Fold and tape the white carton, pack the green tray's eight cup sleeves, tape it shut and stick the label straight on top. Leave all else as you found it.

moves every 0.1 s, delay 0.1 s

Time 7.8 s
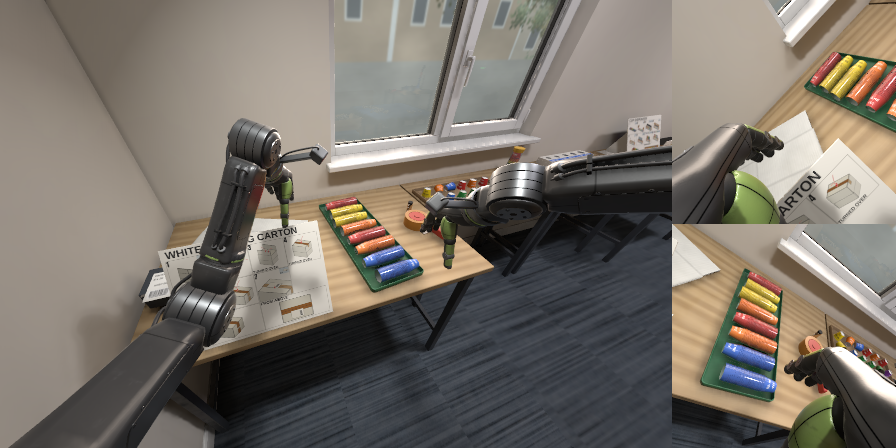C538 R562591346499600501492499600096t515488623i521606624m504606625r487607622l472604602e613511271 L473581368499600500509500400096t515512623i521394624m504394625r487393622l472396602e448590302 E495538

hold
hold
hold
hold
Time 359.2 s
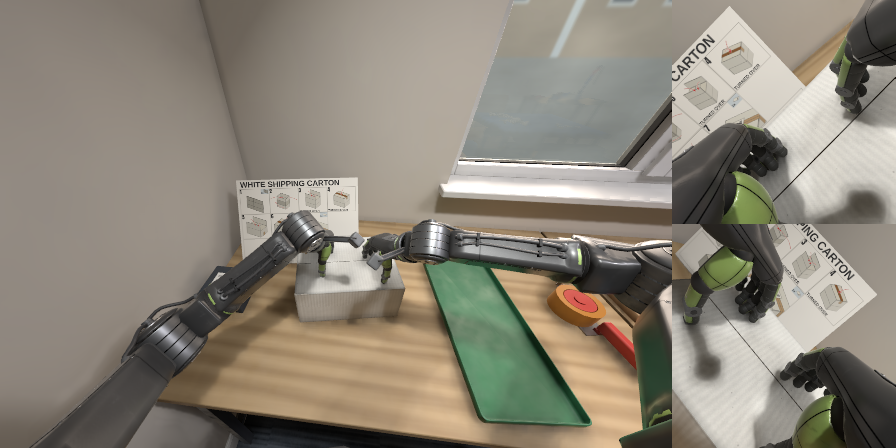C538 R533616353496599509462490592096t516480618i523617617m502617618r486617615l468615595e614561295 L497620359501600501485501401070t514495624i522405625m504415625r488414622l472412609e434602294 E495538

R544479506499518500500t499485491m502511493r502511492l502508491 Lt502481499i499511501m500503500
R554482508499522500500t500497497e520491477 Lt502470497i499516501m500506500e500503498
R555487510499522500500e519492477 Li499513500
R555492511499522500500e516496479 Lt502484498m500504500
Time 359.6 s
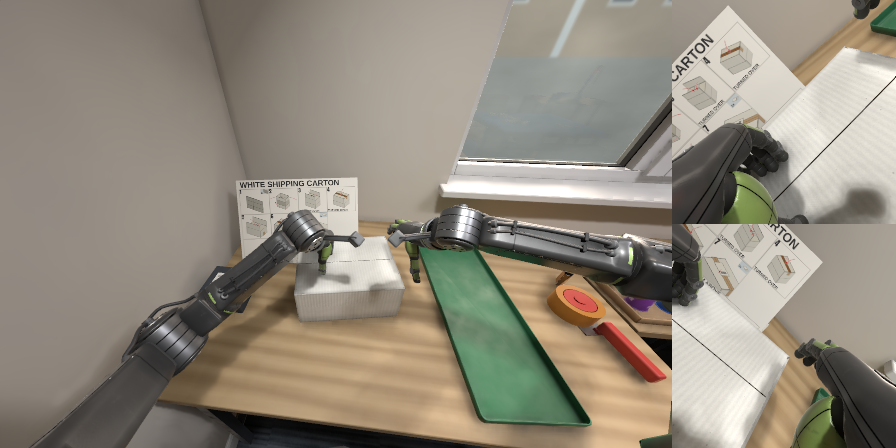C538 R555609357498600509491491599096t515466609i521627610m504627611r488628607l470622586e622558286 L497620360501600501485501401042t515473623i520413626m504420625r488414622l472412609e434601295 E495538

R555495510500522500500e514500480 Lt500503500m500499500
R555497509501522501500e512501481 Lt500512502i500506500m500497500
R556500507501522501500e511500481 Lt499514502i500504500m500496500
R556502505501522501500 Lt499514502i500503500m500496501
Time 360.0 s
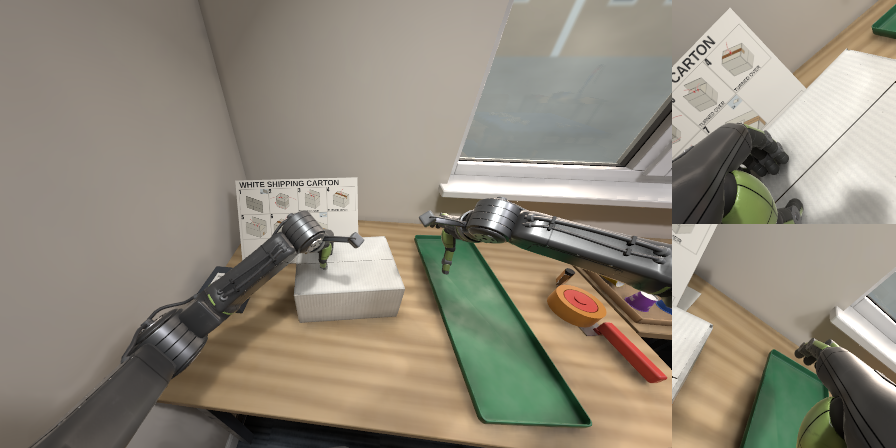C538 R580608361499600510525491596096t515466609i521627610m504628611r488628607l470623586e628558277 L497620360501600502485503401042t516473622i520415625m504419624r488414622l472412609e434602294 E495538

R556504503502521501500 Lt499514502i500502500
R556507501502521501500 Lt499513502
R557508498502521501500 Lt499513502i500502500m500497501
R556509495502521501500 Li500501500
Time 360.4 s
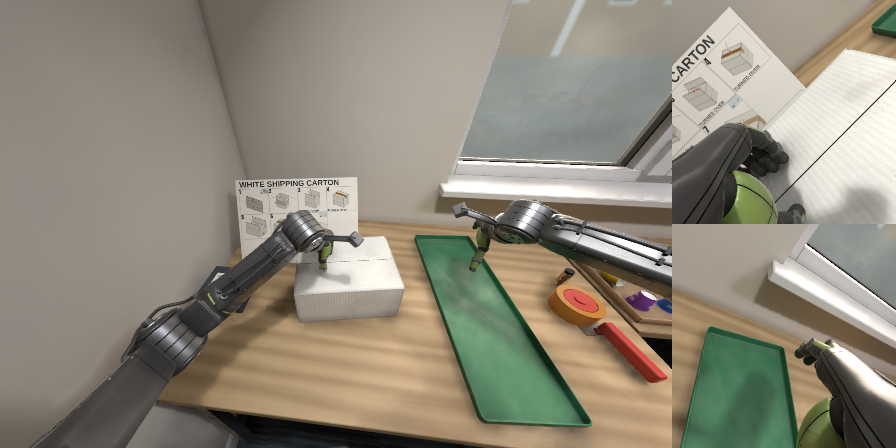C538 R602611362500599512551490585096t515466609i521627610m504628611r488628607l470623586e631559271 L497620360501600502485502401046t516477623i521415625m504418625r488414622l472412609e434602294 E495538

R556509493502521502500 Lt500512501
R555510490502520502500 Lt500512501
R555510488503520502500
R554510486503520503500
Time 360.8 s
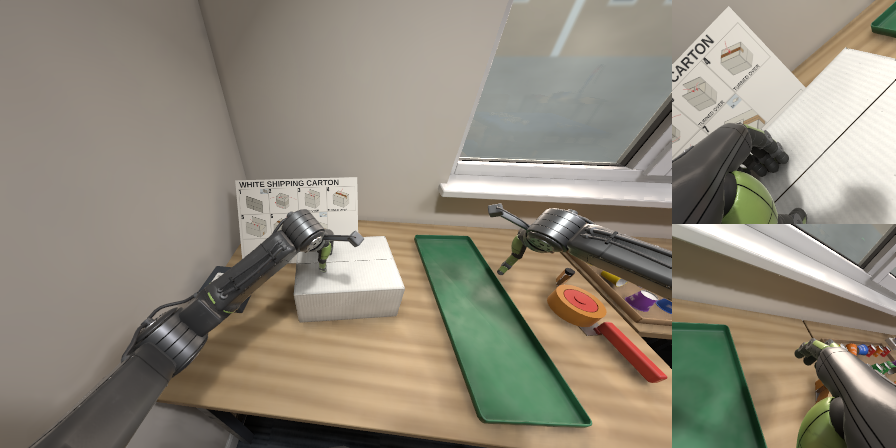C538 R628615358501599515575490565096t515466609i521627610m504628611r488628607l470623586e634561264 L497620360501600501485501401050t515481623i521415625m504417625r488414622l472412609e434601294 E495538

R553509484503520503500
R552509483503519503500
R550508483503519504500
R545506483502518504500
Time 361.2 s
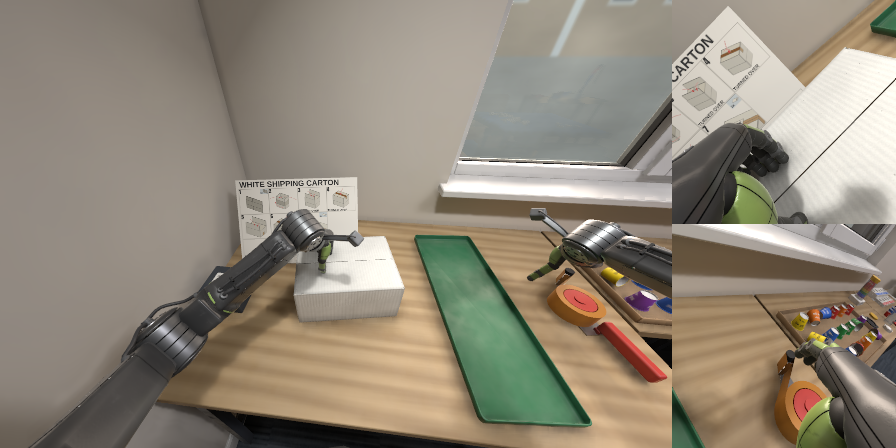C538 R654621351500598520593493536096t515466609i521627610m504628611r488628607l470623586e636561257 L497620360501600501485501401054t515484624i521415625m504417625r488414622l472412609e434601294 E495538

R541504484502516503500
R536504485502514503500
R532503487502513503500
R526501489502511503500
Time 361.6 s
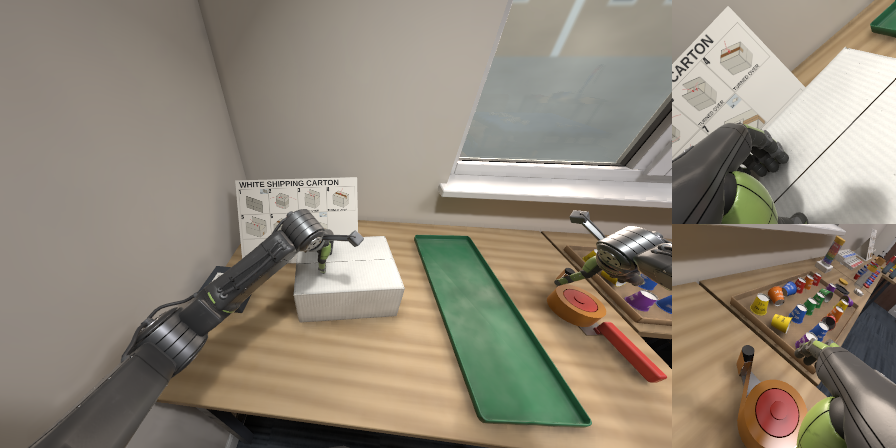C538 R670623345499597522599497516096t515466609i521627610m504628611r488628607l470623586e636561255 L497620360501600501485501401054t515484624i521415625m504417625r488414622l472412609e433601294 E495538

R520500492501509502500
R511499495
hold
hold
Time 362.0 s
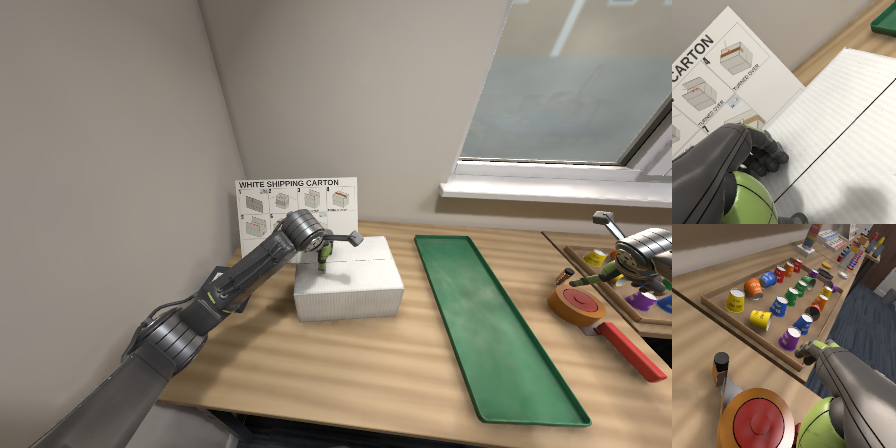C538 R677623342499597524600500506096t515466609i521627610m504628611r488628607l470623586e636562256 L496620360501600501485501401054t515485624i521415625m504417625r488414622l472412609e433601294 E495538

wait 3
R499499500
R499499501
hold
hold
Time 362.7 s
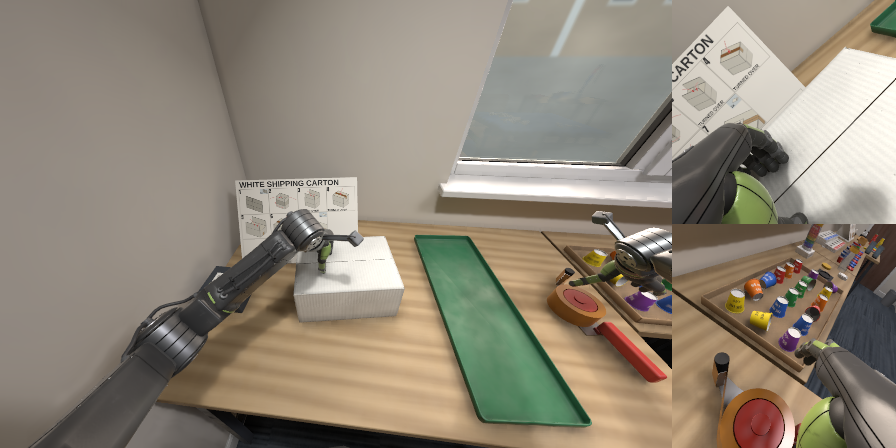C538 R677623343499597524600500506096t515466609i521627610m504628611r488628607l470623586e636562256 L496620360501600501485501401054t515485624i521415625m504417625r488414622l472412609e433601294 E495538

R499499499
R499501499501501500500
R500513502501502500500
R500527505500502500500
R499535507500502500500
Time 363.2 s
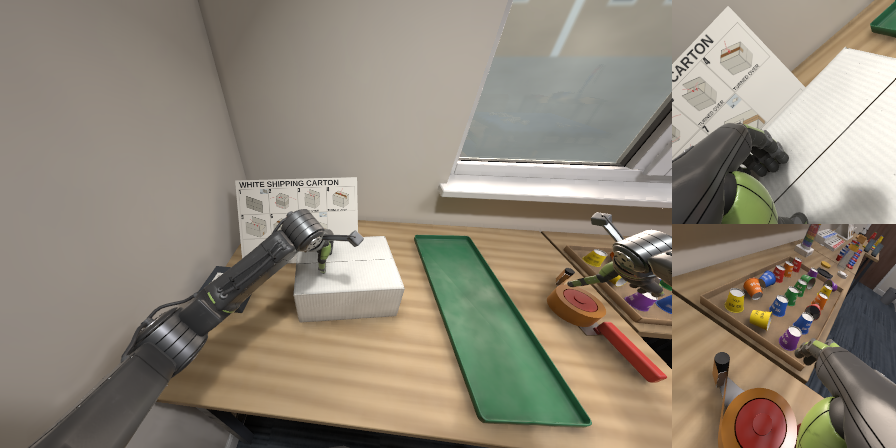C538 R677626343499597525600500504096t515466609i521627610m504628611r488628607l470623586e636562257 L497620360501600501485501401054t515484624i521415625m504417625r488414622l472412609e433601294 E495538

R498536506500503500500
R498531503
R498525500
R499518498
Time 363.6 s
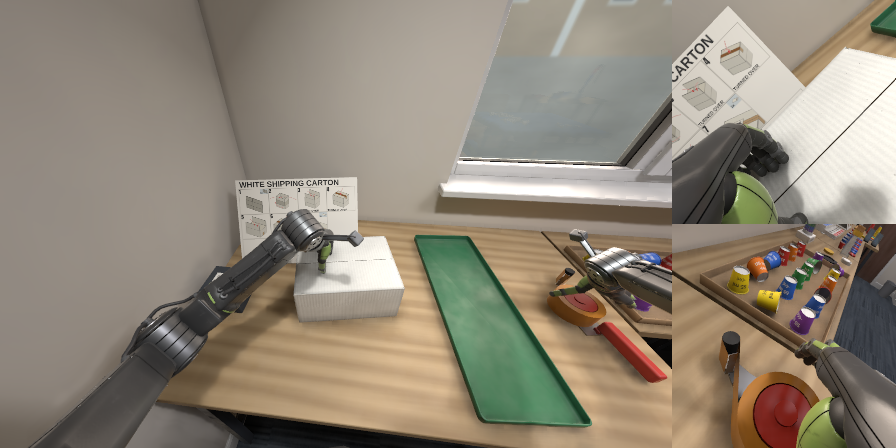C538 R677643345500597524600500501096t515466609i521627610m504628611r488628607l470623586e633568265 L497620360501600501485501401054t515485624i521415625m504417625r488414622l472412609e433601294 E495538

R499513499
R499507500
R499503499
hold
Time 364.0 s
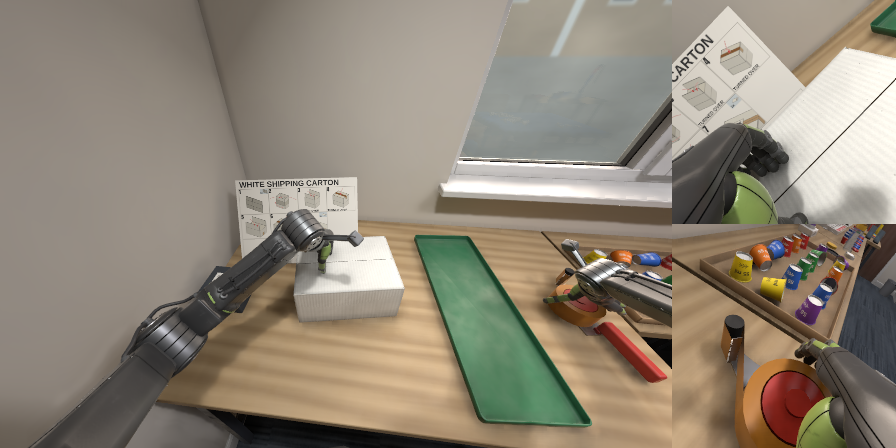C538 R677648345500597524600500501096t515466609i521627610m504628611r488628607l470623586e632569267 L496620360501600501485501401054t515485624i521415625m504417625r488414622l472412609e433601294 E495538

hold
Rt500503503i500494505m500493505r500495505l501498503
Rt500510508i500488509m500487509r500489509l502493508
Rt500513508i500488509m500488509r500488509l502492508
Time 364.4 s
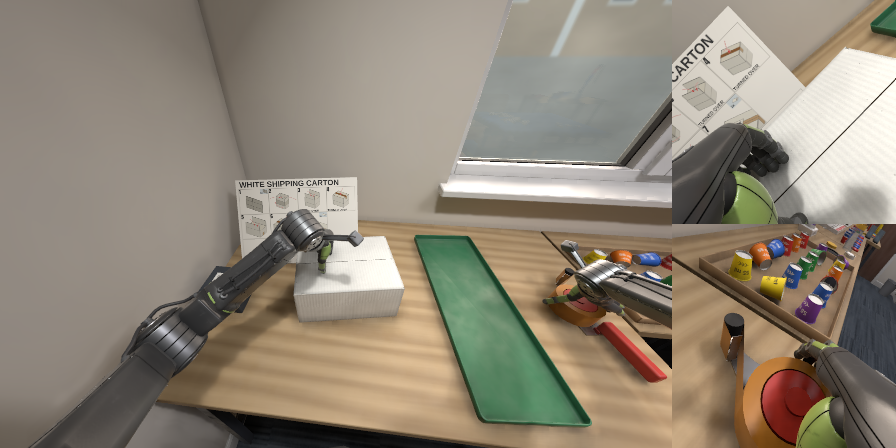C538 R677648345500597524600500501096t515470613i521621614m504621616r488623611l471620589e632569267 L496620360501600501485501401054t515485624i521415625m504417625r488414622l472412609e433601294 E495538

Rt500510506i500487508m500488508r500487508l501489510
Ri500500499m500488506r500488507l500489509
Rt500496499i500498501m500495502r500494504l500492506
Rt500502500i500492503m500500499
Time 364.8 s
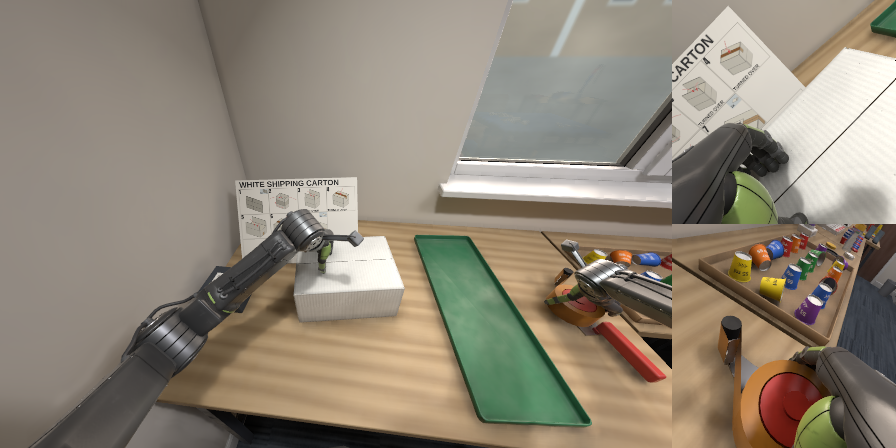C538 R677648345500597524600500501096t515478618i521616618m504609624r488608621l472607601e632569267 L497620360501600501485501401054t515485624i521415625m504417625r488414622l472412609e433601294 E495538

Rt501517505i499483506m500496499
Rt502530508i499478506m500492500
Rt502526506
Rt501528504i499477506m500489503r500493501l499497502
